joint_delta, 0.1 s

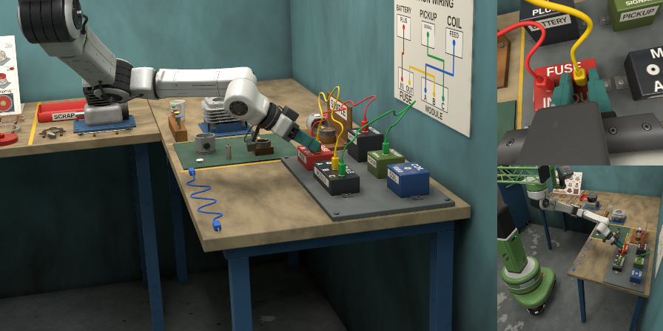R joints -65 58 93 94 -32 -41 -33, 943 55 74, 79 -12 -60, -15 -99 0, 23. Torso joints 458. Base. Camera 144 -1731 631, 31 90 -30, 94 -34 -5

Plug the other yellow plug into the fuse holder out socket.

R500500500500500500500508 B500500500
